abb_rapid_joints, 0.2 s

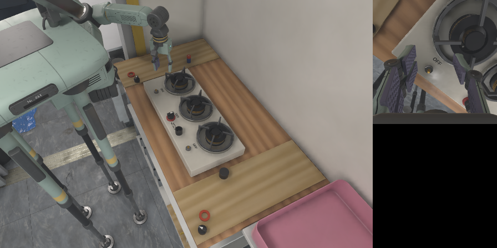R joints -68 105 64 133 61 98 84, 533 -18 968, 0 0 -100, 43 -90 1, 55. Torso joints 621. Base. Camera -60 -781 1763, 43 44 -79, 71 -70 -1
MoveAbsJ [-67.6,104.5,63.6,132.6,61.2,98.2,83.6], vmax, fine, tool0;
g_MoveTo 54.7;
Set_torso [620.5];
Set_base [0.0,0.0,0.0];

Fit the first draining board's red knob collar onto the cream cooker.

MoveAbsJ [-74.9,103.9,62.9,132.9,61.1,99.4,90.6], vmax, fine, tool0;
g_MoveTo 56.9;
Set_base [0.1,0.0,0.0];
